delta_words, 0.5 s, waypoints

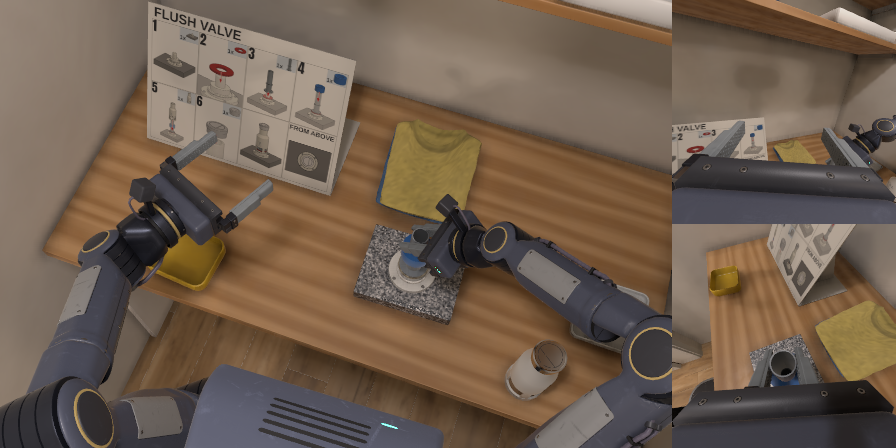R 129 1143 508, -57 72 40, 57 0 82, 29. L -150 897 518, 69 7 72, 72 -2 -69, 110. Camera 1310, -1 91 43, 100 1 0

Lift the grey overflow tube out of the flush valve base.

R up 33 close 29 L right 13 down 5 away 2 cw 3 tipleft 1 close 7
